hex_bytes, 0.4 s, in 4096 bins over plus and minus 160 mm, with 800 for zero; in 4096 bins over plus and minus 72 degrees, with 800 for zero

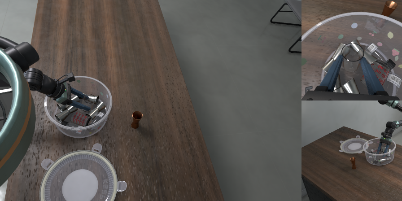R -133 808 525, 65 74 18, 27 0 -96, 47. Camera 1706, 14 81 57, 98 -17 0

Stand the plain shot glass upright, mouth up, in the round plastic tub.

7AB7FF7EE7F97FE7FA6E3
